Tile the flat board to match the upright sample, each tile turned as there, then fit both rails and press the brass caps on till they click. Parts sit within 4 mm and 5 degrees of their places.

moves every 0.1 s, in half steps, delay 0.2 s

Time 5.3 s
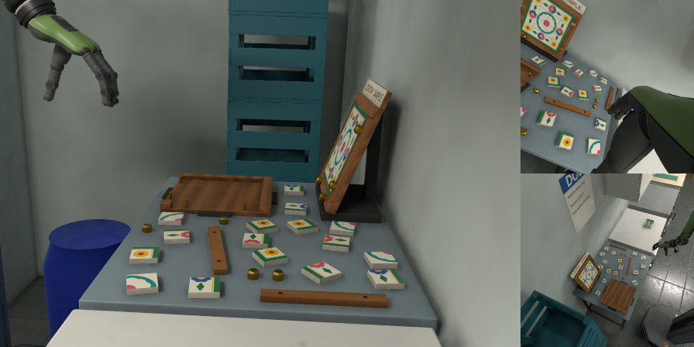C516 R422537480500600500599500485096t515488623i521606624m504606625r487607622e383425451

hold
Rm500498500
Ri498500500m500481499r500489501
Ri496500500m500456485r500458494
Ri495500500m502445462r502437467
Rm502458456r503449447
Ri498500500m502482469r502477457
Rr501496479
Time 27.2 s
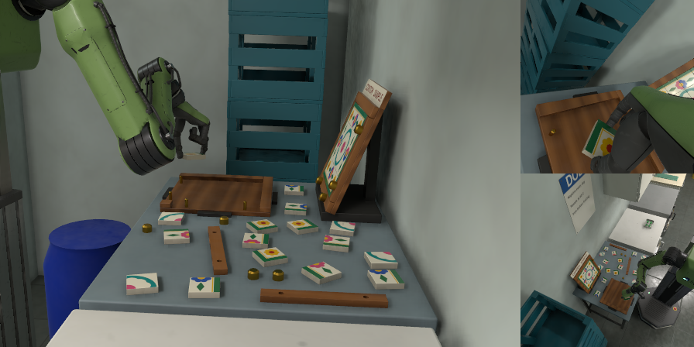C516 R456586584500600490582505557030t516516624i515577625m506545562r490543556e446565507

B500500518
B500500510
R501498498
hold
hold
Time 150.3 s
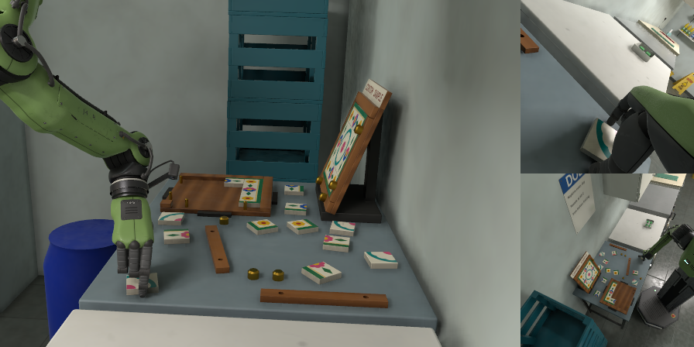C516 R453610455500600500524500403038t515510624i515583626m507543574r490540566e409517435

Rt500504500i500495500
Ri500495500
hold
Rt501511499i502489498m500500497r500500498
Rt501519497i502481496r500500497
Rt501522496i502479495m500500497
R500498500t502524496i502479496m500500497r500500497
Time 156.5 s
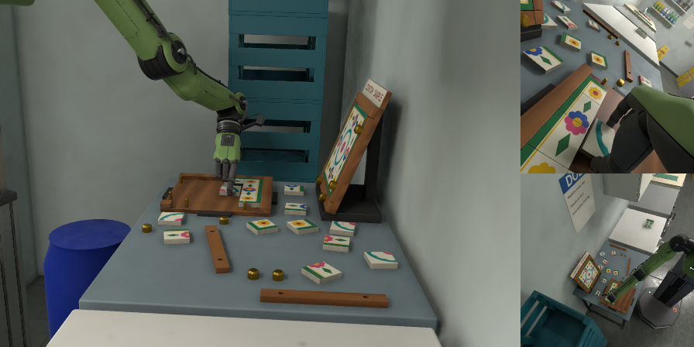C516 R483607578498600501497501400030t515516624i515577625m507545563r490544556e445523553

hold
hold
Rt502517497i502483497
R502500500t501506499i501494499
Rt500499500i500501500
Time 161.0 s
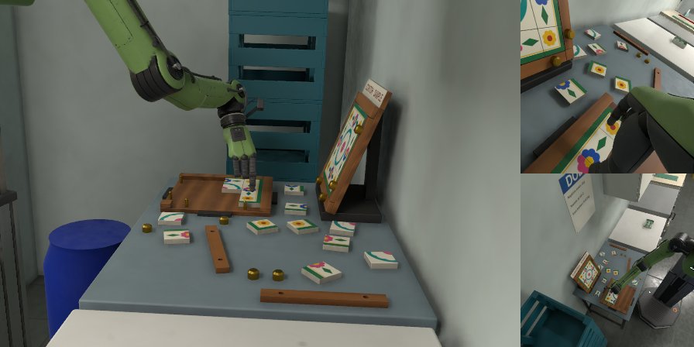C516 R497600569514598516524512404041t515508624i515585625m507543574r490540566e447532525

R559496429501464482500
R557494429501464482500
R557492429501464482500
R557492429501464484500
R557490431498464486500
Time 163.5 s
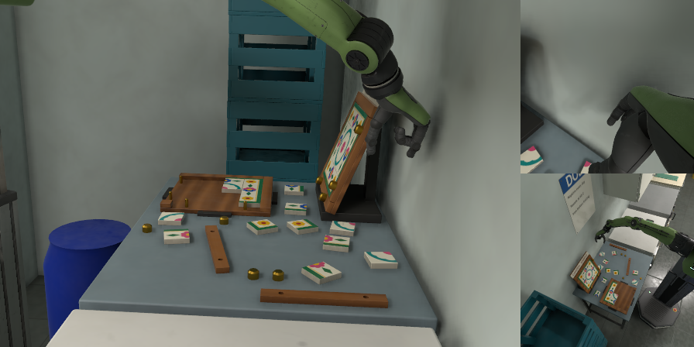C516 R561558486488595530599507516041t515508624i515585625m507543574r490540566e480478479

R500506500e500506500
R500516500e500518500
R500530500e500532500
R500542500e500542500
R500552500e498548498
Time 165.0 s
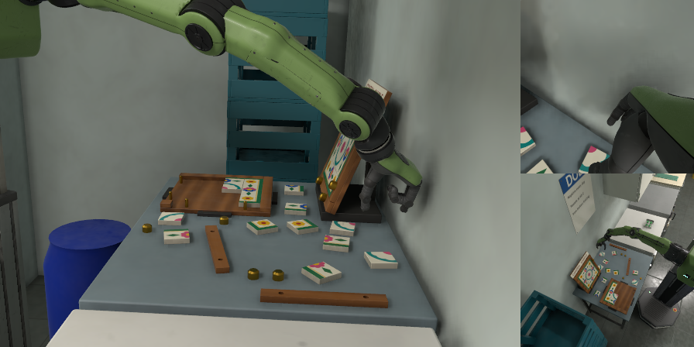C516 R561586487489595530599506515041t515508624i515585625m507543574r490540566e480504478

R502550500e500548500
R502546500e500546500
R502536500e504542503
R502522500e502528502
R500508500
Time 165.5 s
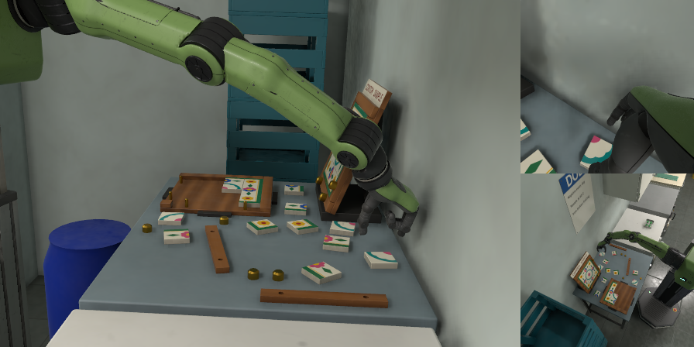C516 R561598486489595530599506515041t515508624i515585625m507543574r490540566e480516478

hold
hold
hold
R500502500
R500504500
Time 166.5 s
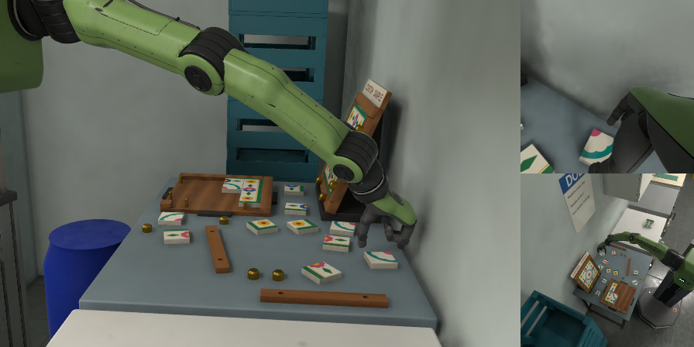C516 R561605486492596528599505511041t515508624i515585625m507543574r490540566e480520478

R498522500497504493500
R500510502499502496500
hold
hold
hold
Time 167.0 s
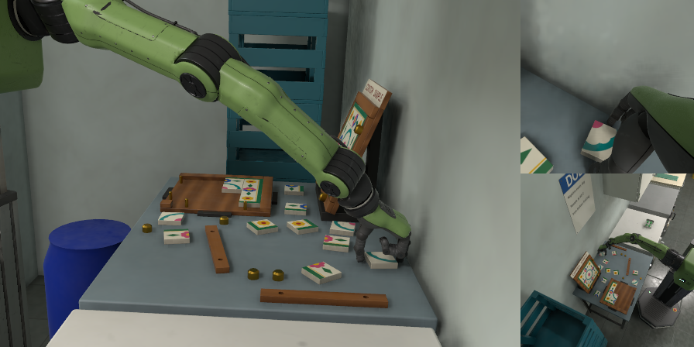C516 R561611486499597525600499506041t515508624i515585625m507543574r490540566e478523476

Rt499505500i500495500
hold
Ri500495500
Rt500504500i500495500
Rt500504500i500495500
Ri500495500
Ri501496500
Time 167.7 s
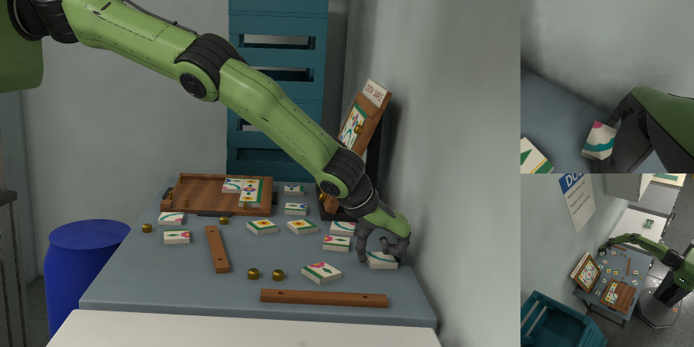C516 R561610486499597525600499506033t515513624i515579625m507543574r490540566e478523476

Rt501512499i502488498m500500498r500500498
Rt501520497i502481496m500500497r500500497
Rt502522496i502480495m500500497
R498498500t502524496i502479496m500500497r500500497
R500492498502498502500m500500497r500500497
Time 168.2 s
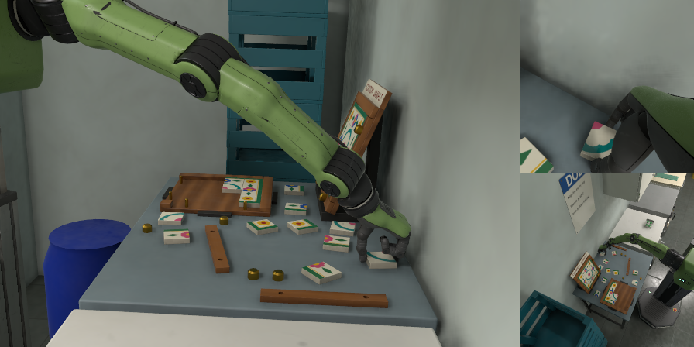C516 R561610486499597525600499506030t515514624i515576625m507543571r490540564e478523476

R500482500503496507500m500500497
R502472500503494509500i502478495m500500497r500500497
R502464498505492509500
R502460498507492507500m500500497r500501497
R497466506507488507500
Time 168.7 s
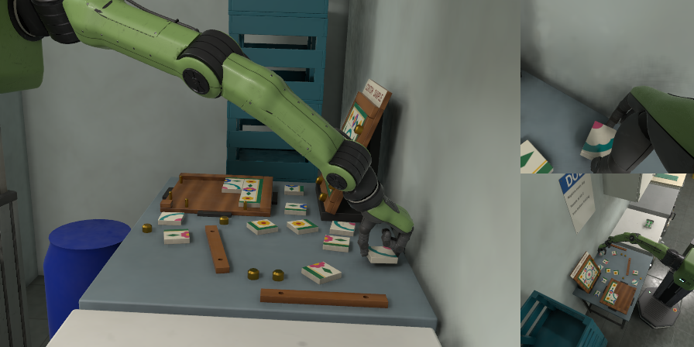C516 R561607486494596527600504509030t515515624i514576625m507544567r490541560e479521477

R488480522507484507500
R477490539508480510500t501522496m500501498r500501498
R468494553510474512500
R461492560512470512500
R457490562512468512500
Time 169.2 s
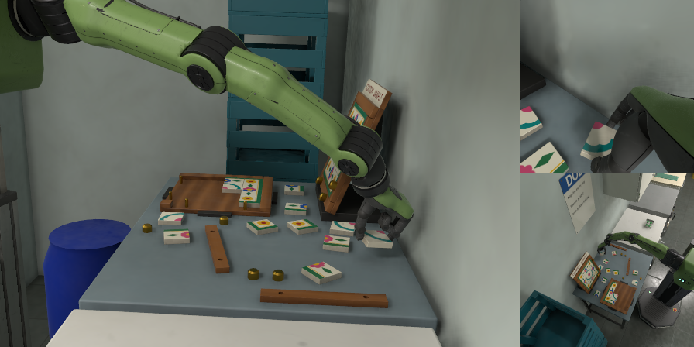C516 R558601491483593532597510523030t515515624i514576625m507544564r490542556e481520479

R455488561512466512500
R451486560514466513500
R449484558514468513500
R450482554514468513500
R448482552514466513500
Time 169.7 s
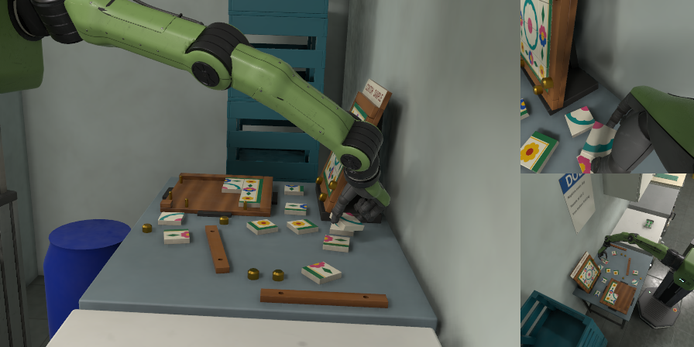C516 R546598506463587534584516551030t515515624i514576625m507545563r490542556e482518481

R446482552514466511500
R446484554515466509500
R444484555515464509500
R437494558513464506500
R434502566511464504500
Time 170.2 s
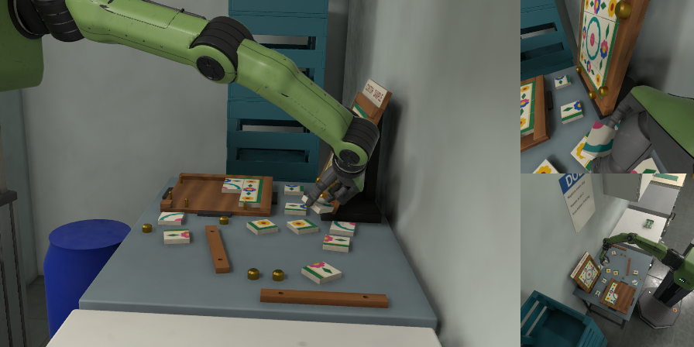C516 R533594520446579530564515575030t515515624i514576625m507545563r490542556e483516484

R428508573508464501500
R429514579507466497500
R431514583505468493500
R432514586506470489500t500522495i504477495r500501500
R429512583505470485500
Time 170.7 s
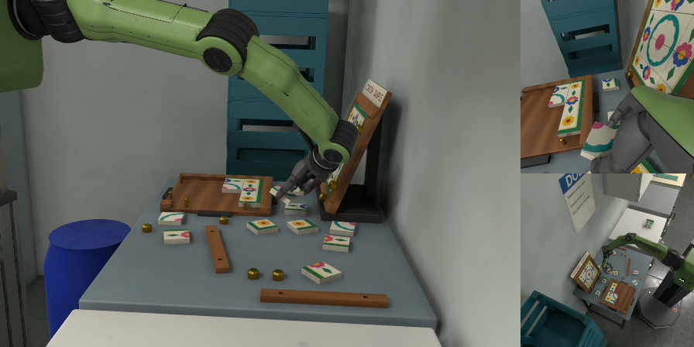C516 R515596537438576518537509592030t515515624i514576625m507545563r490542556e486513487

R423512580505470483500
R420510575505472481500
R416506573505472481500
R418504563505472481500
R424504550503476480500t503522496
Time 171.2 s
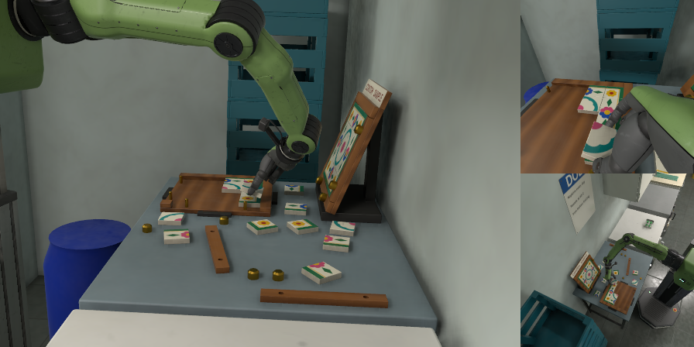C516 R496599557446584505512502599030t513516624i516576625m507545563r490543556e488507495

R446502533502484486500
R473500516501492492500
hold
hold
Rt504522496
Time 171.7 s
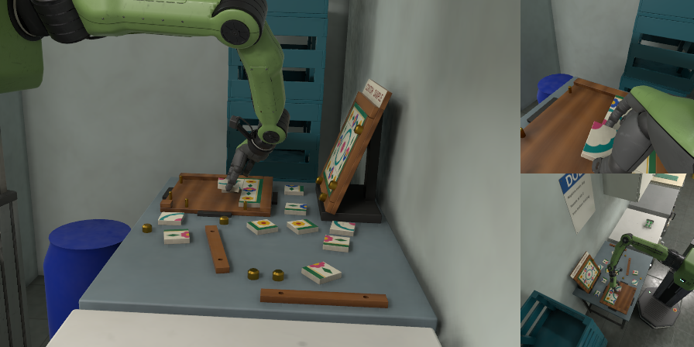C516 R483600567456590499497499600030t513516624i516576625m507545563r490543556e490502501

R500504498500506500500
R501516496500514498500
R499526494499516492500
R497530495499512482500
R496526499498504477500
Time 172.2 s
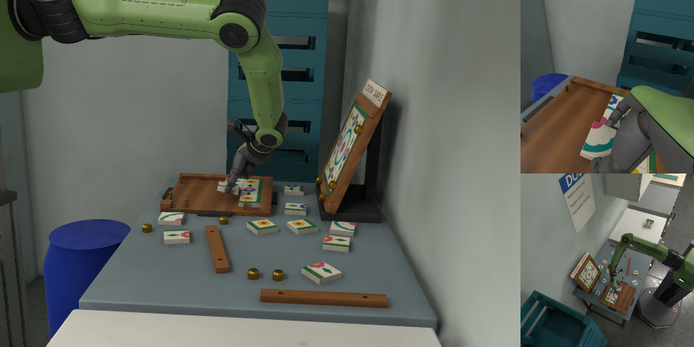C516 R483602566457590502503499600030t515515624i516576625m507545563r490543556e490503500

R496516501499502482500
R502508502500500488500
R508504499
R510502500499500496500
R506500499
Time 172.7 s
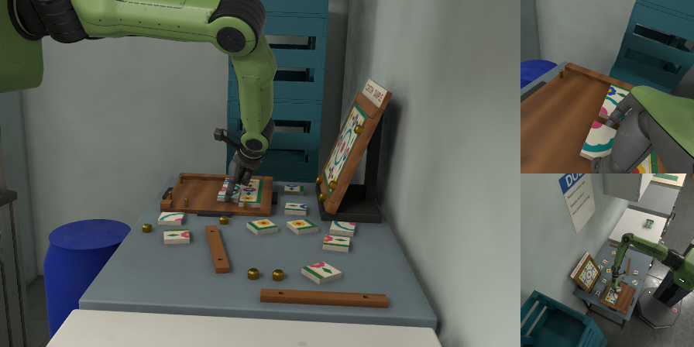C516 R483607566470595503506499600030t515515624i516576625m507545563r490543556e489505497

hold
hold
Rt500512498i500489498
Rt499500500i500499500
Rt500498500i500501500
Rt500497500i500502500
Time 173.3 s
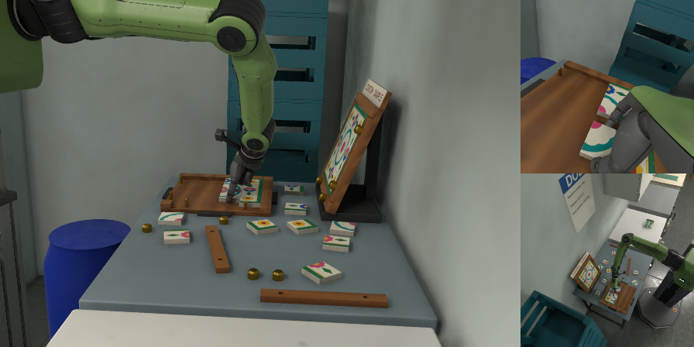C516 R484607566471596502506499600031t516515624i516577625m507545563r490543556e489505498

Rt500497500i500503500
Rt500494500i500507500m500499503r500499502
Rt500496500m500500506r500498506
Rt499498500i499504500m500498507r500497507
Rm500500506r500498506
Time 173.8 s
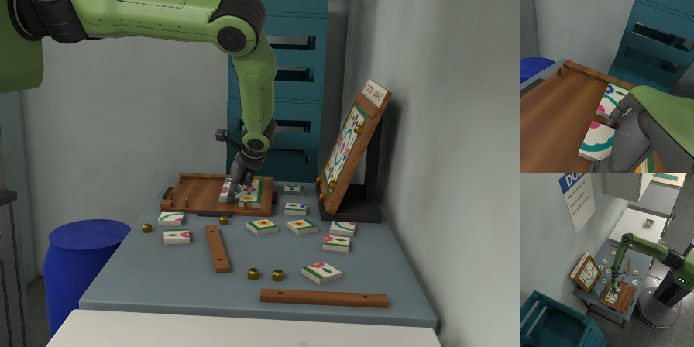C516 R485608566471596502506499600039t516509624i516583626m507544565r490543557e489505498

Rm499500505r500499505
R498496498505500505500r500500503
R495490495516498513500m500500502
R493488493523496518500m500500501
R491488494526496517500
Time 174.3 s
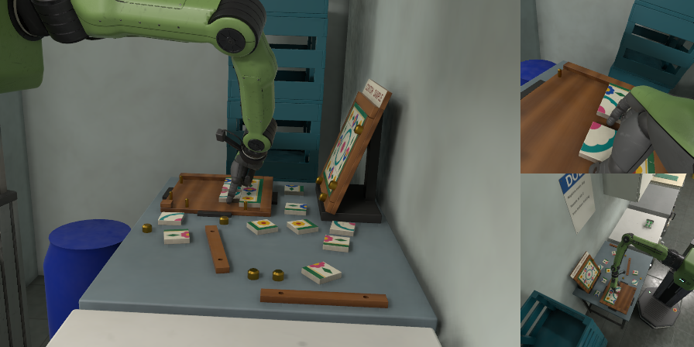C516 R484607566469595505506497600041t515508624i515585626m506544573r490540565e489505497

R491492503519498507500
R494496513509502497500
R496498522502504488500
R498498526499504484500
R498498526499504484500
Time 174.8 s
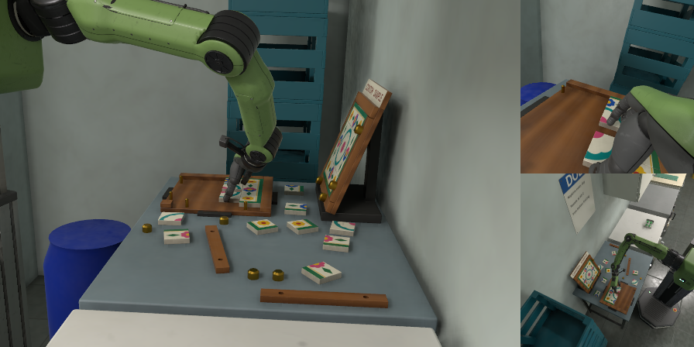C516 R482605567463591518505483598041t515508624i515585626m506543574r490540566e486513488

R498498524499506484500
R499500518500506486500
R500498512500504490500
R499500506
R499500504500500498500
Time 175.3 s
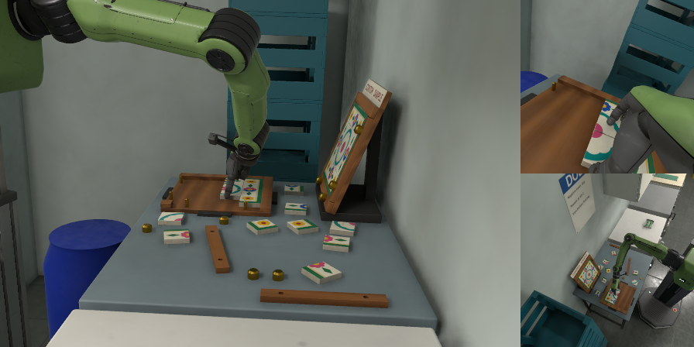C516 R483605572476595519507482598041t515508624i515585626m506543574r490540566e486512489

R501498496501498504500
R502494488501494516500
R503488484502492525500
R502482488502492525500
R503480494501494518500
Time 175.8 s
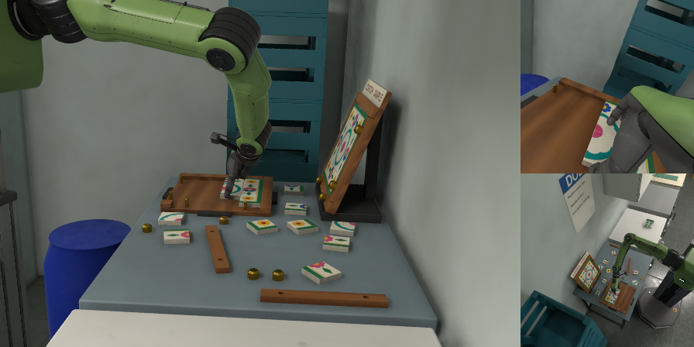C516 R483604571471594519506482598041t515508624i515585626m506543574r490540566e486512489

R502482500500496512500
R500486502501498508500
hold
hold
hold
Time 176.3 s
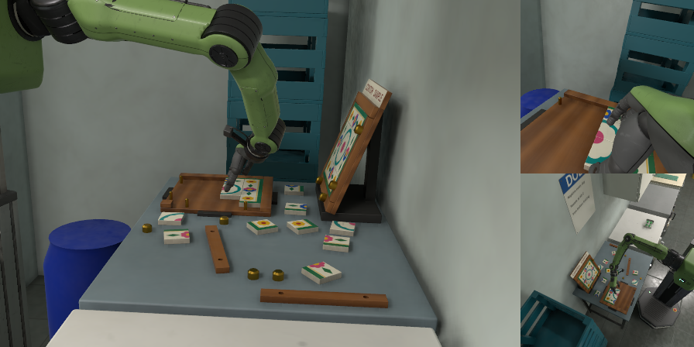C516 R483600571458589518504482598041t515508624i515585626m506543574r490540566e487511491

hold
hold
hold
R498500500
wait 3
R500496500
R500486500e500484500
R500472500e500470500
R498458500e502458502
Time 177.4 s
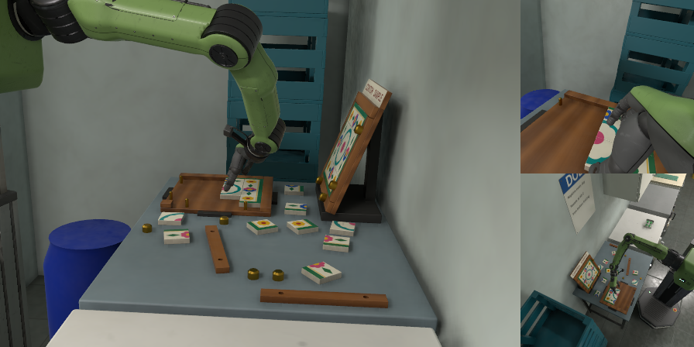C516 R483599571458589518505482598041t515508624i515585626m506543574r490540566e487510491

R498446500e501450504
R498438500e503446507
R498442500e501448504
R498446498e502450502
R499450496e500452500
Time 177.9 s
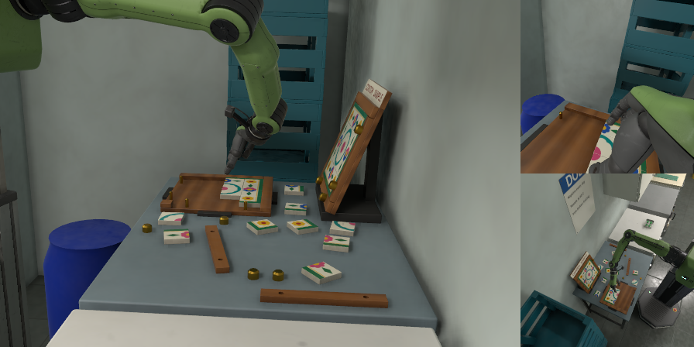C516 R483587571457588518504482598041t515508624i515585626m506543574r490540566e487500492

R499448496e500452502
R499448496e500452500
R498448498e500452502
R498448498e500452500
R496454497e500454498
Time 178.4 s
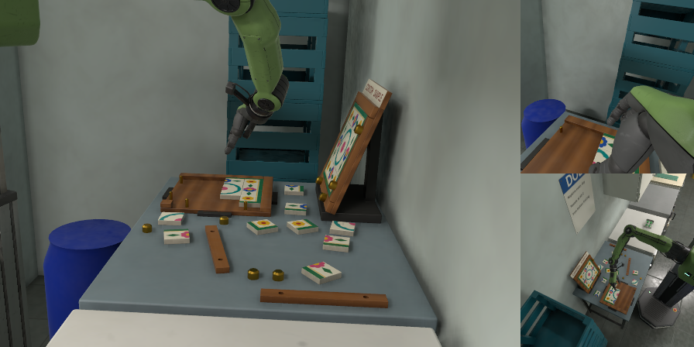C516 R483575571457588518504482598041t515508624i515585626m506543574r490540566e487487492

R496468497e499464496
R498484498e499482496
hold
hold
hold
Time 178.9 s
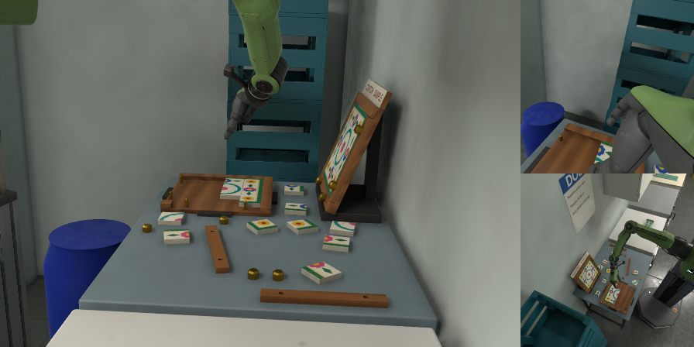C516 R482567570458589518505482598041t515508624i515585626m506543574r490540566e487478491

hold
R517514485497502493500
R536530466496502485500
R556542449496504479500
R565546440494504477500
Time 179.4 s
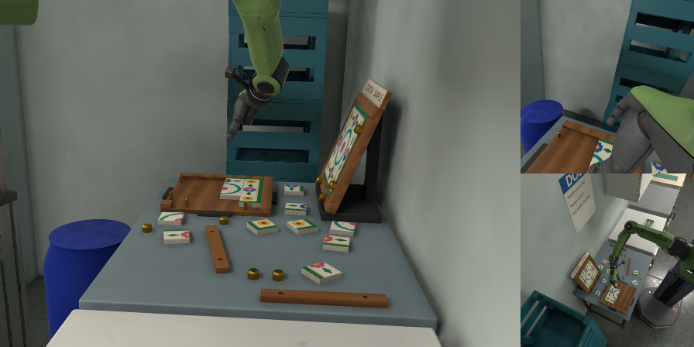C516 R485569569461590517505483598041t515508624i515585626m506543574r490540566e487478491

R568548435492506474500
R569546433492506474500
R567544430491506472500
R567542428491506472500
R566540426491506472500
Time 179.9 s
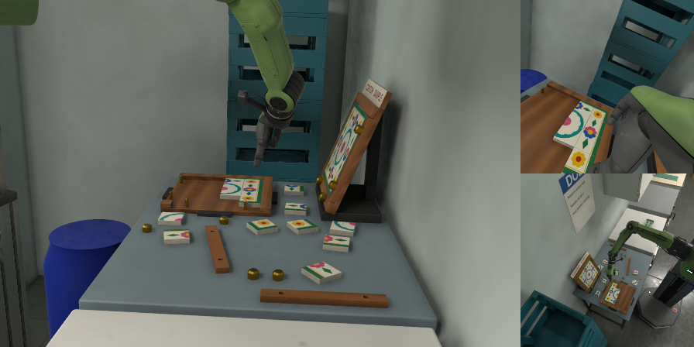C516 R502581553481597514506487599041t515508624i515585626m506543574r490540566e485482486

R566538424491506470500
R566536422491508470500
R564532422491508470500
R563530420489508470500
R561530419489508470500
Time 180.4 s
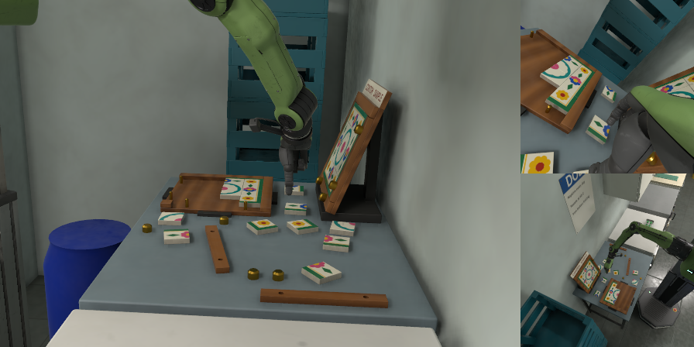C516 R520591533507600506509493599041t515508624i515585626m506543574r490540566e481488479

R561530419489508470500
R561528419487508469500
R555524426487508471500
R545520439488508476500
R527512464493504484500
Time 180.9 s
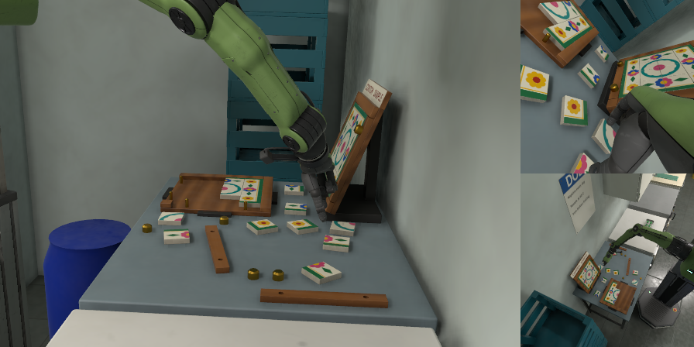C516 R537598512533594495515500599041t515508624i515585626m506543574r490540566e475497474

R510504488497502493500
hold
hold
hold
hold
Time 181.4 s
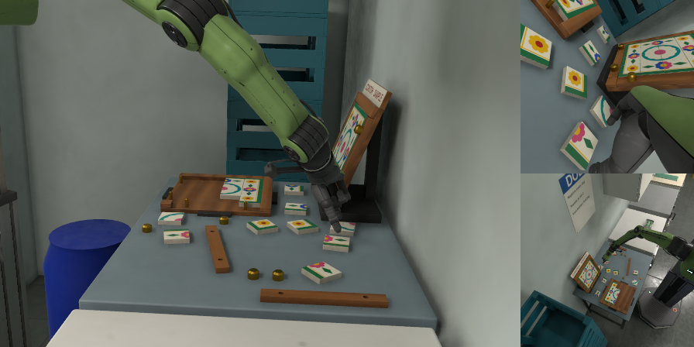C516 R542600505541591490518502598041t515508624i515585626m506543574r490540566e472502474

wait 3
R496518497501502494500
R497536495500504490500
R495546495500504486500
R498542500500504488500
R498534502502504490500
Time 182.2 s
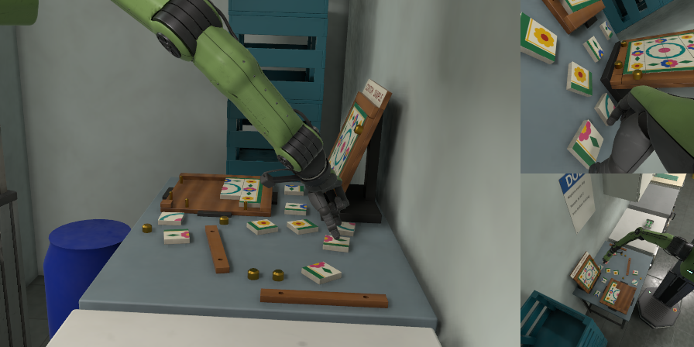C516 R542604505545589490520501598041t515508624i515585626m506543574r490540566e470506474

R498522502
R498512500
hold
hold
hold
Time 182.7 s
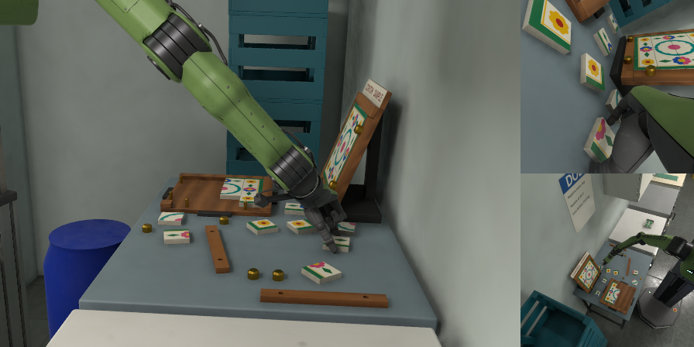C516 R541611505549586490522499598041t515508624i515585626m506543574r490540566e466516477

Rt500505500i500496500
hold
Rt500505500i500496500
Rt500504500i500496500
Rt500503500i500495500
Rt500503500i500495500
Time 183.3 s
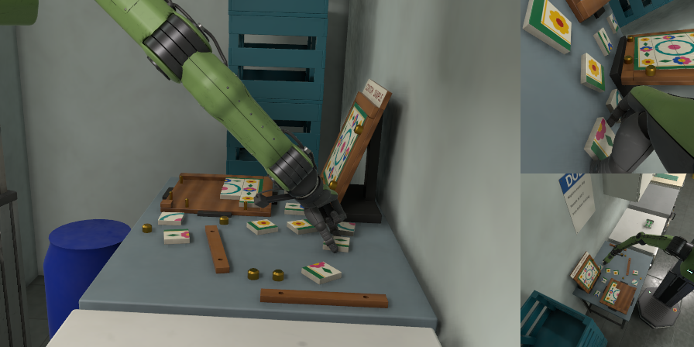C516 R541611505549586490522499598035t515512624i515581626m506543574r490540566e465516477

Rt501500500i500499500
Rt501508499i501492499m500500499r500500499
Rt501517498i502484497m500500497r500500497
Rt501522496i502479495
R502496500m500500497r500500497
R502492500t501523496i502478496m500500497r500500497
R502482500497498504500m500500497
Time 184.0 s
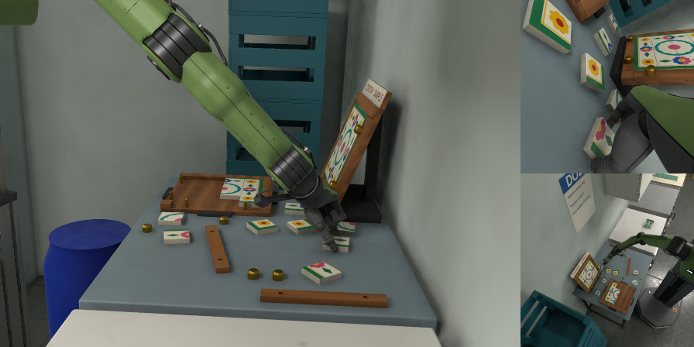C516 R541611505549586490522499598030t515515624i516577625m506544571r490540563e465516477

R502474500499498506500m500500497r500500497
R502464500499496508500
R502458500498496512500i502478495m500500497r500501497
R496464513498496510500
R484480534497496508500m500500497
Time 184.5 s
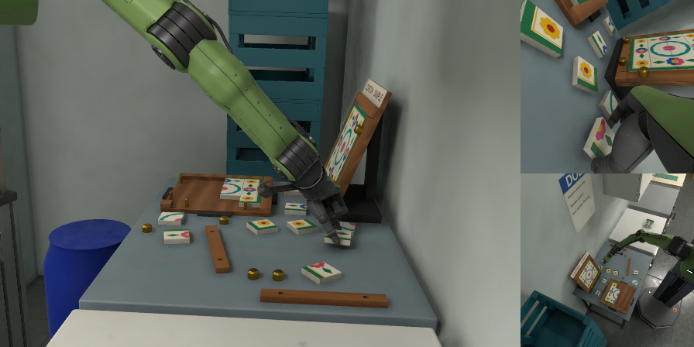C516 R542606505546588490520501598029t515516624i515577626m506544567r490540559e468510475

R472492558497494504500m500501498r500501499
R458494576498492502500
R446494586498490502500
R436494586498490500500m500501499r500501499
R429494583498492500500
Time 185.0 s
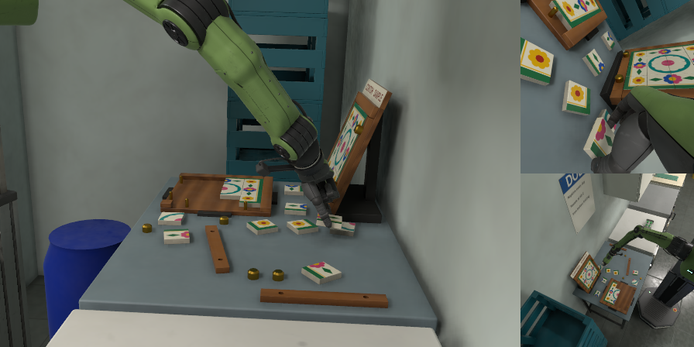C516 R537601515542590490515504599030t515516624i515577625m506544563r490542557e473501474

R420496577498494500500
R415496570500494500500
R410498563500494500500
R407498557502494500500
R402500552502494500500
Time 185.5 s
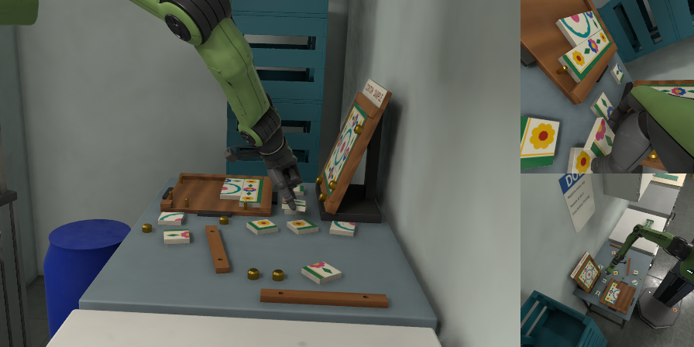C516 R518600535543590491509506599030t515516624i515577625m506545563r490543556e473500473

R401500546
R399500541502496500500
R404500538
R413500532502496502500
R437498522
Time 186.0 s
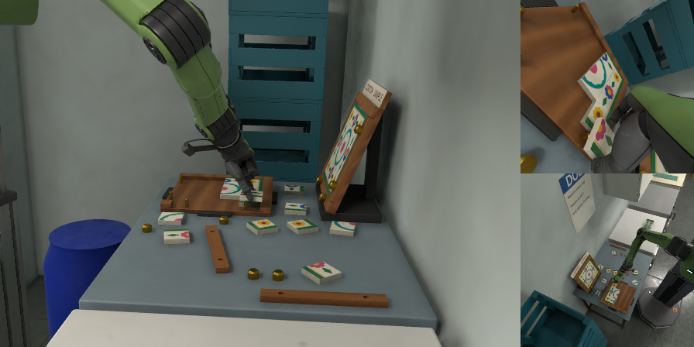C516 R494600548544590494505505600030t515516624i515577625m506545563r490543556e464510469

R470500509
hold
hold
hold
hold
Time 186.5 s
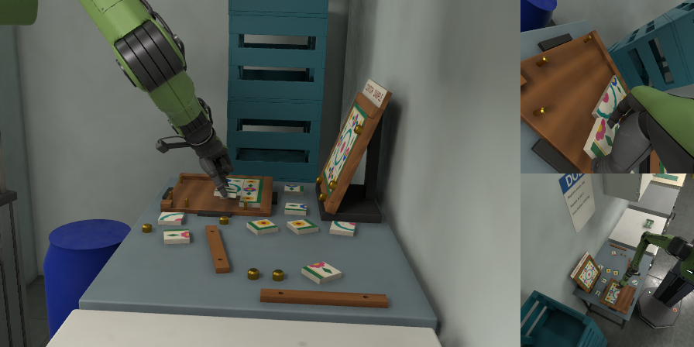C516 R481600553543590495503504600030t515516624i515577625m506545563r490543556e456519468

hold
hold
R500500500
hold
hold
R500518498502502502500
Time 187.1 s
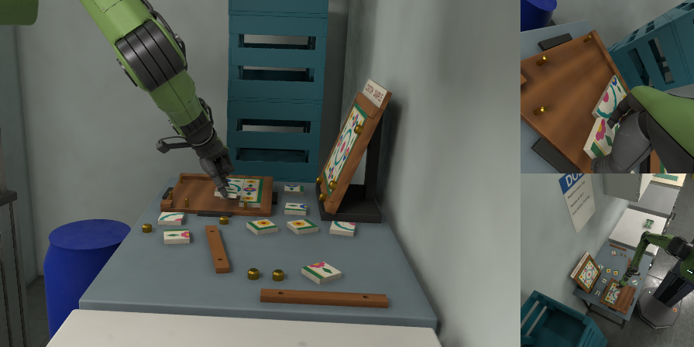C516 R481600553543590495503504600030t515516624i515577625m506545563r490543556e456518468

R502534498506504503500
R502538498
R502526500
R506514501
R510504502500500498500
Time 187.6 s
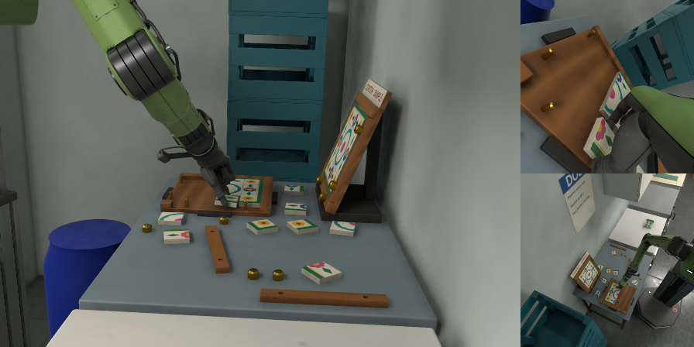C516 R481606553542591496505502600030t515516624i515577625m506545563r490543556e452522468

R508502499
R504500499
hold
hold
Rt500517497i501484497
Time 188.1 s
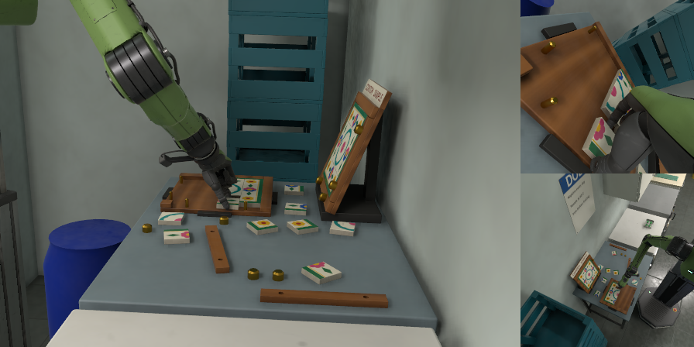C516 R482607553542590497505501600030t516516625i516577625m506545563r490543556e451524469

Rt500506499i500494499
Rt500499500i500501500
Rt500498500i500502500
Rt500497500i500503500
Rt499496500i500504500
Rt499494500i500506500m500499505r500498504
